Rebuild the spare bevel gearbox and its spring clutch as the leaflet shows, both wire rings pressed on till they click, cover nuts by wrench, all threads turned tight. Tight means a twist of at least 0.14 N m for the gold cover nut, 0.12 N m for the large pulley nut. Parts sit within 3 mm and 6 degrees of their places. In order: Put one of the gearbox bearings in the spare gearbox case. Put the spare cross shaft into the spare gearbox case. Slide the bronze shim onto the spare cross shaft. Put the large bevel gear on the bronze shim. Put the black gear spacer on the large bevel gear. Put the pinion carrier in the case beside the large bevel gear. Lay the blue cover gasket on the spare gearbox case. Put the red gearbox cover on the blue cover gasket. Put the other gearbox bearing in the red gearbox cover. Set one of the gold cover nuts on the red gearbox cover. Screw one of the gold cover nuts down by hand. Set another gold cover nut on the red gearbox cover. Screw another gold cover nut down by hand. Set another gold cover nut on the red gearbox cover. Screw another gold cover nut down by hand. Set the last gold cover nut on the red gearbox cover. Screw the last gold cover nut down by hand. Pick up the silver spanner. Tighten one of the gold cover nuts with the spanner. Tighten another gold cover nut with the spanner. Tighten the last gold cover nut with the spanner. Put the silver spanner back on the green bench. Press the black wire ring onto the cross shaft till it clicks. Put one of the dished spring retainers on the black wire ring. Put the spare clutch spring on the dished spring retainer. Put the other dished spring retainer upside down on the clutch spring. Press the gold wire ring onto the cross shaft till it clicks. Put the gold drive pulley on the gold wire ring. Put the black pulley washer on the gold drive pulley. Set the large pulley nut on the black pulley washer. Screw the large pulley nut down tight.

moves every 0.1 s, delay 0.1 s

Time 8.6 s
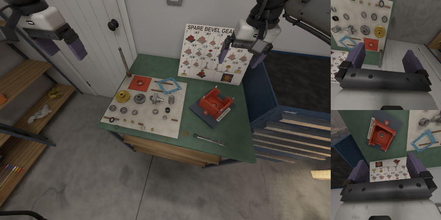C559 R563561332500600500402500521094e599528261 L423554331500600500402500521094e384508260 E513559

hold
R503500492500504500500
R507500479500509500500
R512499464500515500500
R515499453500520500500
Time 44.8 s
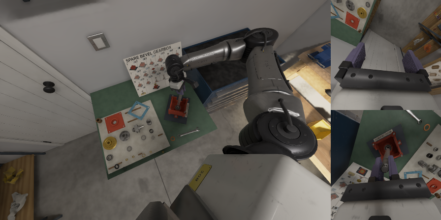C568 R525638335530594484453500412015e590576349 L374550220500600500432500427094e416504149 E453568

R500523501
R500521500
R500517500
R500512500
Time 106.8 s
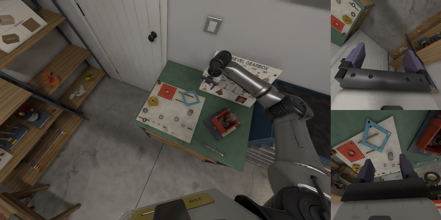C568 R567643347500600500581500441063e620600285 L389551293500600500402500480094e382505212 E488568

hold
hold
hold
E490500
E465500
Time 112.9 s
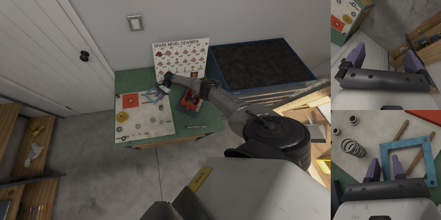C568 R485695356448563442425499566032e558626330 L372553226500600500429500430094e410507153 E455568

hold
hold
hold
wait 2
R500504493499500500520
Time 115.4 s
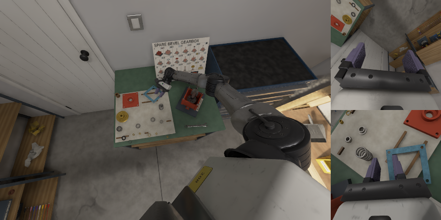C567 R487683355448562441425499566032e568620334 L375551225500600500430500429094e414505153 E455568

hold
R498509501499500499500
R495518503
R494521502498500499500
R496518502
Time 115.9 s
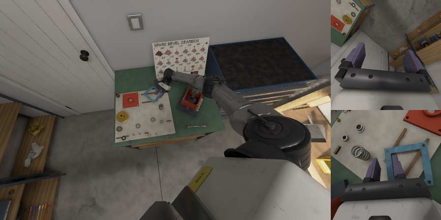C568 R484690356448562441425501566032e559624332 L372552226500600500429500430094e410507153 E455568

R499516501499500499500
R499513500
R499508499
R500503500
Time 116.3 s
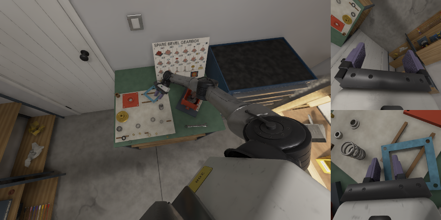C567 R485694356449561440425502566032e555624331 L375551225500600500430500429094e414505153 E455568

hold
R500500500501500500480
hold
hold
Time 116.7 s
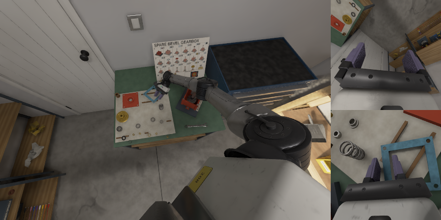C567 R485694356449562440425502566032e555624331 L375551225500600500430500429094e414505153 E455568

hold
hold
hold
hold
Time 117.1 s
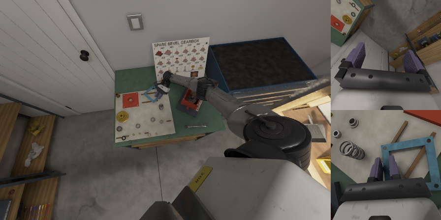C567 R485694356449562440425502566018e555624331 L375551225500600500430500429094e414505153 E455568

hold
R500500500500500500492
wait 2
R502487501
R507473501500499500500
R520464500500498500500
R531462495500497500500
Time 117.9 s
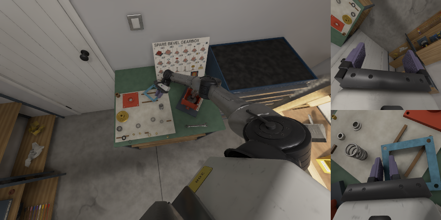C567 R487687357450562440424502565018e566620334 L375551225500600500430500429094e414505153 E455568

R539461492500497500500
R541460492500496500500
R542461492500496500500
R542462492500496499500
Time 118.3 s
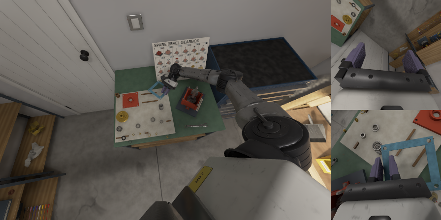C568 R501672353452563439422501562018e587612336 L372552226500600500429500430094e410507153 E455568

R544463491501496499500
R545463492501495500500e543463498
R546465492500495500500e541461496
R547467491500495500500
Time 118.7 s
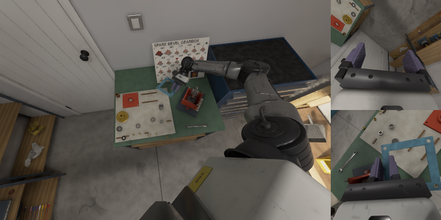C567 R521655350457565437418501557018e607595336 L375551225500600500430500429094e414505153 E455568

R549470490500495500500
R550471491501495500500
R551473492501495500500
R551476491501495500500
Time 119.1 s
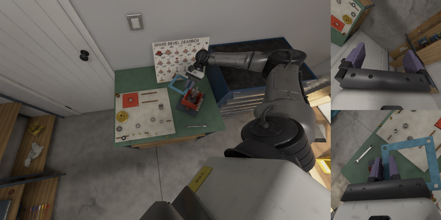C567 R541642346462566435414500551018e622577332 L375551225500600500430500429094e414505153 E455568

R551481491501495500500
R547490492501496500500
R531512495500497499500
R514534498
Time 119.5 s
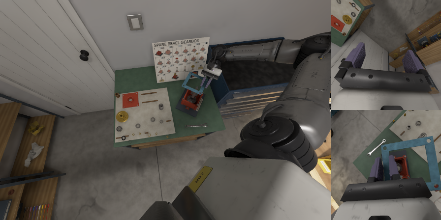C568 R560638342465567435412500547018e626564325 L372552226500600500429500430094e410507153 E455568

R502546499
R500546500
R500539500
R500530500
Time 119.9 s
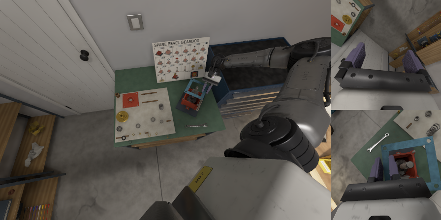C567 R563654343467567433411501545018e625575329 L375551225500600500430500429094e414505153 E455568

R500516500
hold
R500500501
hold
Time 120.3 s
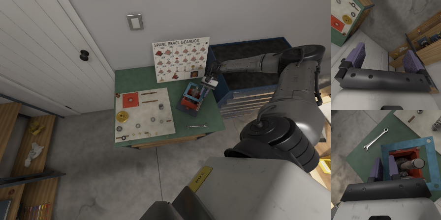C567 R563660343467567434411501545018e624577330 L375551225500600500430500429094e414505153 E455568

R500500500
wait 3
R500509499500500501500
R500518498500500502500
R500524497
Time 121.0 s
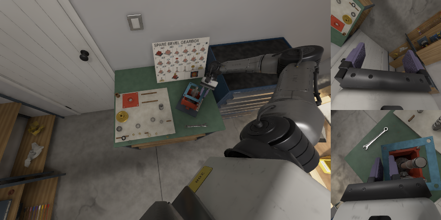C568 R561665341465566434411499546018e621581328 L372552226500600500429500430094e410507153 E455568

R500523499
R500518500
R500512500
R500506500
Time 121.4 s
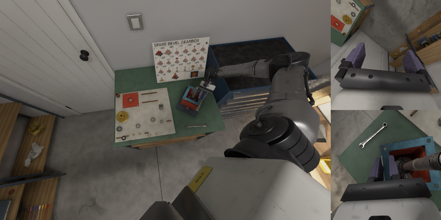C567 R563671342465566434411499545018e621585330 L375551225500600500430500429094e414505153 E455568

hold
hold
R500508500
R500515500
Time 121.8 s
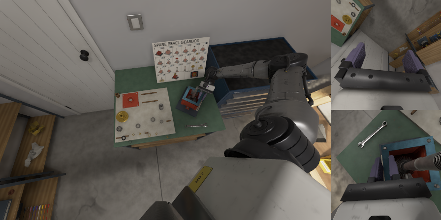C567 R563673342466567434411499545018e621587330 L375551225500600500430500429094e414505153 E455568

R500513499
hold
R500501500
hold
R500501500501499500510
hold
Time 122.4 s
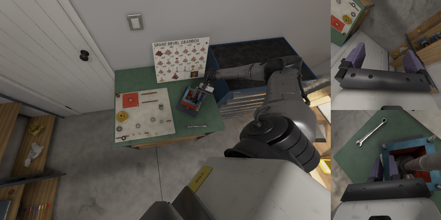C568 R561678341465566434411499546018e618591328 L372552226500600500429500430094e410507153 E455568

hold
hold
hold
hold
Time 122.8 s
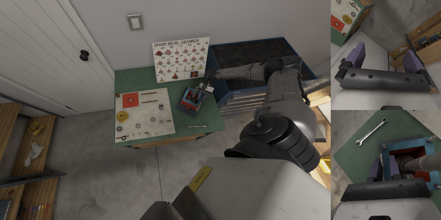C567 R563676342466567434411499545028e620589330 L375551225500600500430500429094e414505153 E455568

hold
hold
R500486500
R500472500
R500461501
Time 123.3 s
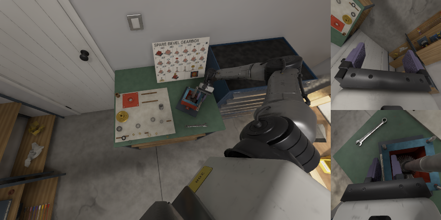C567 R563673342466567434410499544028e622585330 L375551225500600500430500429094e414505153 E455568

R500457501
R500455500
R500454500
R497455500499501500500
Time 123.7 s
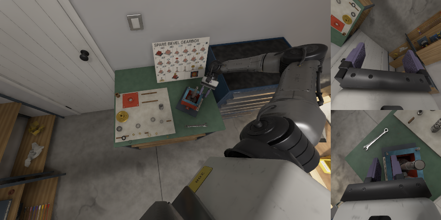C567 R563655342466567434411499545028e626571329 L375551225500600500430500429094e414505153 E455568

R492458501499503500539
R475473502500507500500
R457491503500511501500
R444504503499513501500
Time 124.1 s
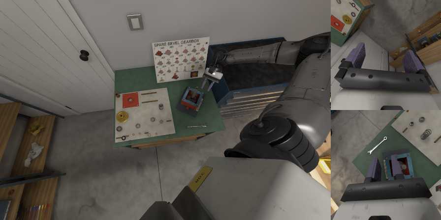C568 R554642341461567437414499552032e625569326 L372552226500600500429500430094e410507153 E455568

R442508504499514500500
R443510505500515500500
R443510505500515500500e478531511
R443511505500515500500
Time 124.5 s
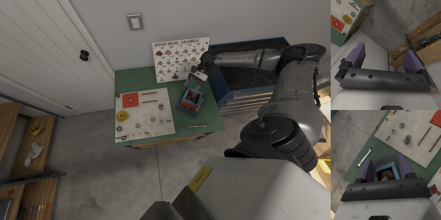C568 R531645343449567446427499568067e617583331 L372552226500600500429500430094e410507153 E455568

R442511505500515500500
R443513504500515500500
R443513505501515500500
R445515506501515500500
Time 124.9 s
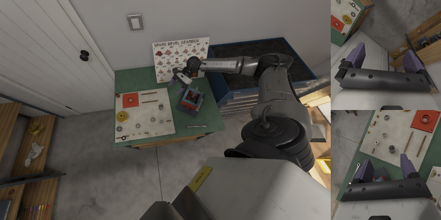C568 R507650345439567457442500582067e605596335 L372553226500600500429500430094e410507153 E455568

R445516505500514500500
R445517505500514500500
R445517505501515500500
R446519506501515500500
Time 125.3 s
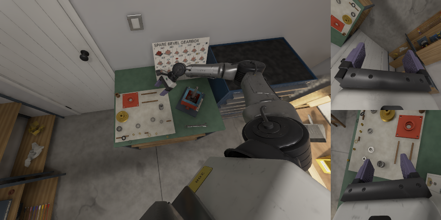C568 R484657348432567470460500592067e589607337 L372552226500600500429500430094e410507153 E455568

R447520505501514500500
R447521505500514500500
R447521505500514500500
R448522506501514500500
